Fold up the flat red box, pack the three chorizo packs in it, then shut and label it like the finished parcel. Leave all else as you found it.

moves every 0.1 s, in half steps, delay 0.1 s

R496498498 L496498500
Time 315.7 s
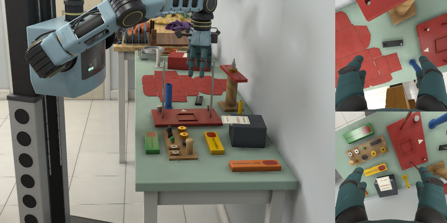C520 R528599635500600500526500597112t519434631i519566631m481566631r481434631e469541585 L530611718500600500474500403112t519566631i519434631m481434631r481566631e467571758

R496494498 L498492500
R496480498e502484504 L498478500e500478500
R498462500e502466504 L498460498e500460500
R498446500e502452504 L496446498e500446500
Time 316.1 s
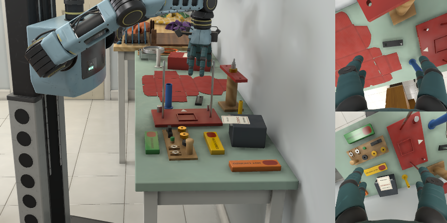C520 R528595635500600500526500597112t519434631i519566631m481566631r481434631e469539585 L531608718500600500474500403112t519566631i519434631m481434631r481566631e467568758

R496442498e502448504 L496442498e500442500
R496446498e502450502 L496446500e500444500
R498458498e502458502 L496458500e500454500
Le500472500
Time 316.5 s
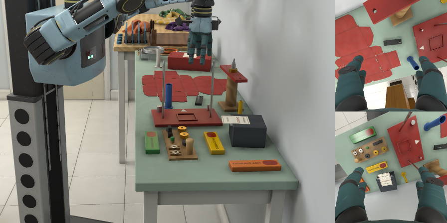C520 R528587635500600500526500597112t519434631i519566631m481566631r481434631e469531585 L530599718500600500474500403112t519566631i519434631m481434631r481566631e467560758

hold
hold
R496498498
hold
hold
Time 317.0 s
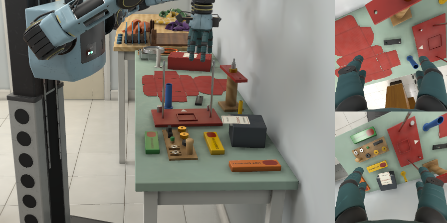C520 R528585635500600500526500597112t519434631i519566631m481566631r481434631e469528585 L530598718500600500474500403112t519566631i519434631m481434631r481566631e467557758

hold
B498504502
B496510504
B493516507
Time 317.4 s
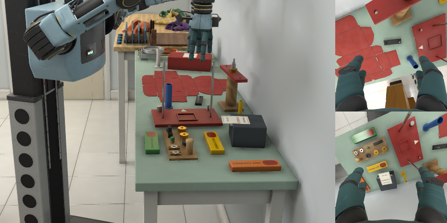C520 R528585636500600500525500597112t519434631i519566631m481566631r481434631e469528588 L530598719500600500475500403112t519566631i519434631m481434631r481566631e466557760

B490522509
B487529512
B485535514
B483539517
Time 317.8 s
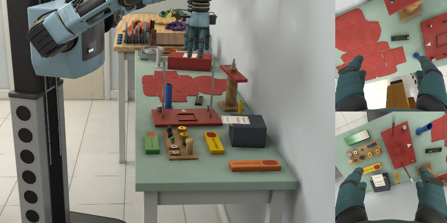C520 R526585651500600500522500597112t519434631i519566631m481566631r481434631e469528603 L526598735500600500478500403112t519566631i519434631m481434631r481566631e459558775

B481543519
B478548520
B477552522
B475555523
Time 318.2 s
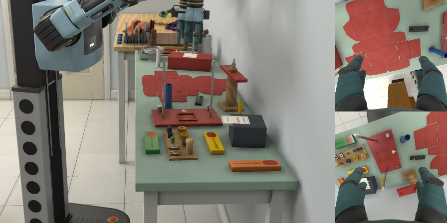C520 R522585679500600500517500599112t519434631i519566631m481566631r481434631e467528629 L517598762500600500483500401112t519566631i519434631m481434631r481566631e447557800

L496498500 B474556524
B474558525
B474559526
B473560525
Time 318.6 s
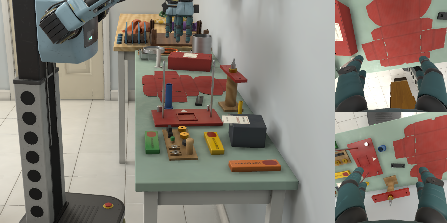C520 R515585710500600500510500599112t519434631i519566631m481566631r481434631e465528652 L504598793500600500490500401112t519566631i519434631m481434631r481566631e435557822

B473559525
B474558525
B475556524
B476553522
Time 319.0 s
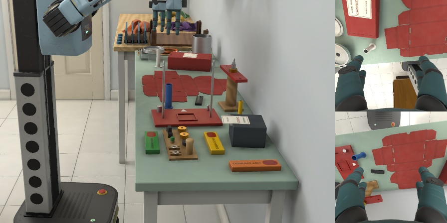C520 R503585750500600500502500600112t519434631i519566631m481566631r481434631e457528691 L485598832500600500498500400112t519566631i519434631m481434631r481566631e411557858

B477550521
B479546520
B481542518
B484537516
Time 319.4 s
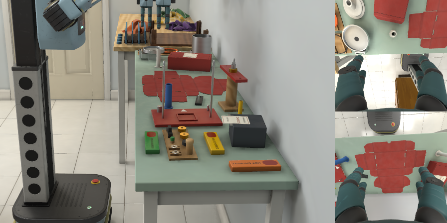C520 R492585779500600500495500600112t519434631i519566631m481566631r481434631e450528716 L469598859500600500505500400112t519566631i519434631m481434631r481566631e394557880

B486531513
B489526511
B491520508
B494514506
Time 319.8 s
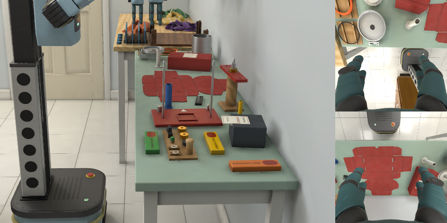C520 R485585794500600499492500600112t519434631i519566631m481566631r481434631e446528727 L459598874500600500508500400112t519566631i519434631m481434631r481566631e386556890

B497507503
hold
hold
hold
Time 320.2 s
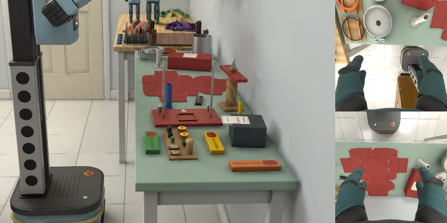C520 R483585799500600500491500600112t519434631i519566631m481566631r481434631e445528732 L456598878500600500509500400112t519566631i519434631m481434631r481566631e382556894

R490504505504498502500
R479514521511492511500
R462528538527486524500e519522491
R442540557544478539500e529536486
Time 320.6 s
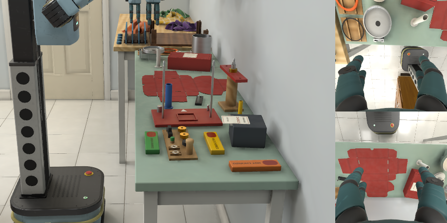C520 R481587801496600504488496599112t519434631i519566631m481566631r481434631e446530731 L456598878500600500509500400112t519566631i519434631m481434631r481566631e382557894

R423542575561476550500e537550478
R408530595579478559500e546568471
R405506606596486566500e550584463
R419476609610502571500e551600455
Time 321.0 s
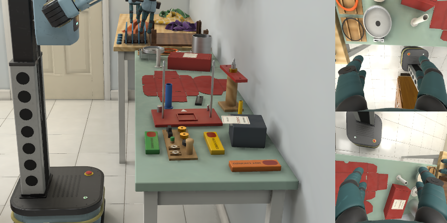C520 R469593814469590531481462591112t519434631i519566631m481566631r481434631e451536728 L456598878500600500509500400112t519566631i519434631m481434631r481566631e382557894

R454452599616524573500e547618447
R505442580612552573500e540638438
R563458550596578574500e526648429
R613504513567598576500e509660422
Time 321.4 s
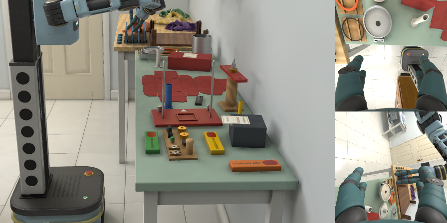C520 R459584835450523583524411539112t519434631i519566631m481566631r481434631e460561717 L456598878500600500509500400112t519566631i519434631m481434631r481566631e382557894

R640574474531608580500e491664421
R632658440491606580500e471662418
R589722413452586569500e455646419
R532740398421552543500e454608427
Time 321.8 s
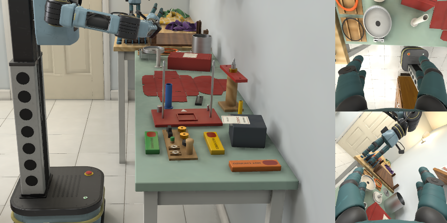C520 R481593834500494600568427496112t519434631i519566631m481566631r481434631e459581706 L456598878500600500509500400112t519566631i519434631m481434631r481566631e382557894

R489712391401514510500e465562442
R477660386393480481500e484514459
R485608379390456461500e504478474
R500564370393440451500e515456483
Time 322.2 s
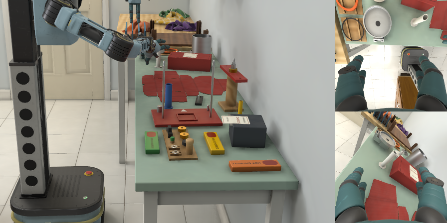C520 R485635813516552584574437525112t519434631i519566631m481566631r481434631e453594694 L456597878500600500509500400112t519566631i519434631m481434631r481566631e382557894

R512530362397432452500e521444489
R519504361404428458500e520444495
R518484365412432469500e518442497
R516472375423436479500e516444499
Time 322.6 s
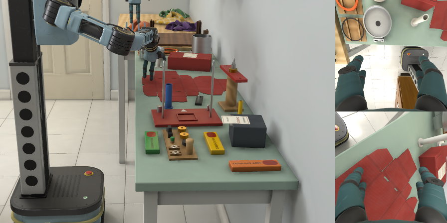C520 R486641791511586550540450577112t519434631i519566631m481566631r481434631e455587691 L456598878500600500509500400112t519566631i519434631m481434631r481566631e382557894

R513464387433444486500e512452499
R510462404444454493500e510462503
R507464422454464497500e508468504
R503472444466476498500e506480506
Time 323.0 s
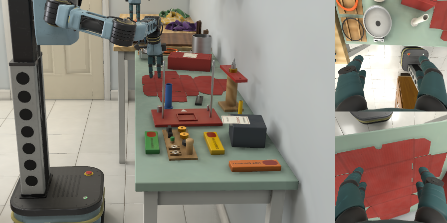C520 R488637771509598515503484599112t519434631i519566631m481566631r481434631e457579690 L456598878500600500509500400112t519566631i519434631m481434631r481566631e382557894

R502482464480486499500e504486504
R501490482490494499500
hold
hold
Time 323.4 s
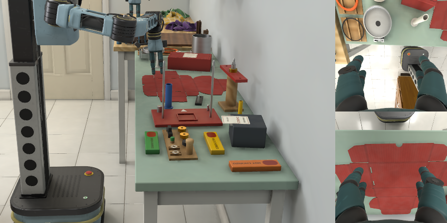C520 R489633763508600501491500600112t519434631i519566631m481566631r481434631e458576690 L456598878500600500509500400112t519566631i519434631m481434631r481566631e382557894

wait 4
R498498498
hold
hold
hold
L498500492496500500500
L501506476488500497500
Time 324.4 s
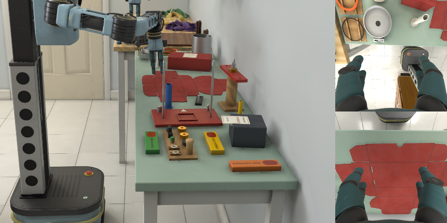C520 R489633763509600501492500600112t519434631i519566631m481566631r481434631e458576690 L456598878500600500509500400112t519566631i519434631m481434631r481566631e382557894

L507510454476500495500e500502500
L510514428462500492500e496510502
L516512403449498489500e496512502
L520504377433494488500e496514502
